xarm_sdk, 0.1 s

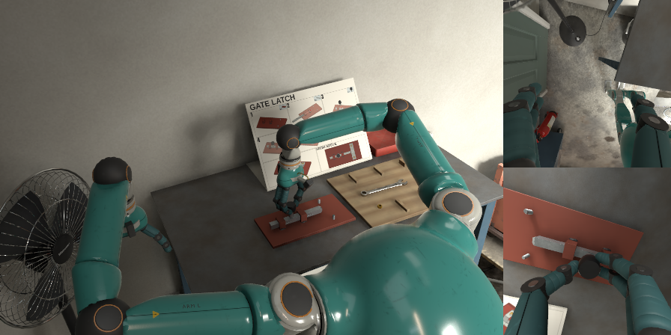R 493 -66 75, -1 0 -100, -20 98 0, 21, tips 0 -18 144, 12 20 146, -12 20 146. L 399 423 207, 0 0 -100, 0 -100 0, 126, tips 0 75 145, 12 -74 147, -12 -74 147. Base. Camera -406 544 942, 73 -40 -55, -51 -86 -7
right.set_servo_cartesian([493.2, -65.7, 75.0, 179.9, -0.5, -168.4])
right.set_gripper_position(141)
right.move_thumb(0.0, -18.1, 143.9)
right.move_index(11.5, 19.7, 145.6)
right.move_middle(-11.5, 20.1, 145.6)
left.set_servo_cartesian([399.3, 422.6, 206.7, -180.0, 0.0, 0.0])
left.set_gripper_position(850)
left.move_thumb(0.0, 75.1, 145.4)
left.move_index(11.5, -74.0, 146.6)
left.move_middle(-11.5, -74.0, 146.6)
base.move(0.0, 0.0, 0.0)

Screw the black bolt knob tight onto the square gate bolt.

right.set_servo_cartesian([492.3, -65.7, 76.1, 180.1, -0.5, -196.9])
right.set_gripper_position(42)
right.move_thumb(0.0, 10.6, 128.9)
right.move_index(11.5, -4.0, 136.4)
right.move_middle(-11.5, -4.6, 135.6)
left.set_servo_cartesian([399.4, 422.5, 206.6, -180.0, 0.0, 0.0])
